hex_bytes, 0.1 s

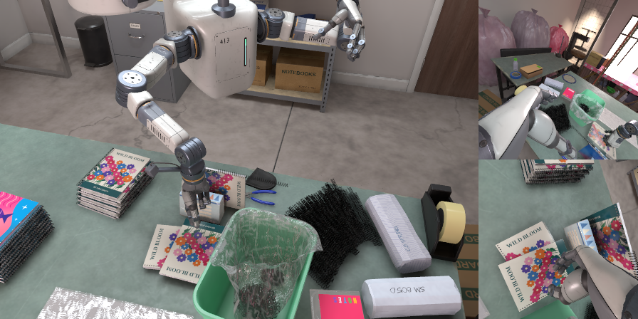R -118 864 714, 19 79 -59, -20 62 76, 28, tips 15 26 125, 23 68 126, 7 68 125, -10 40 66, -22 39 60. L 258 494 1029, -62 60 -51, -65 -3 76, 96, tips 15 12 123, 21 -106 124, 4 -106 125, -13 -107 122, -28 -104 102. Camera 977, 0 66 75, 100 0 0

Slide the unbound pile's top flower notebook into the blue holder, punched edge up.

7BC8017EE80B8838B5B70800800800800800800800800800800800800800800800800800800800800800000800800800800800800800800800800800800800800800
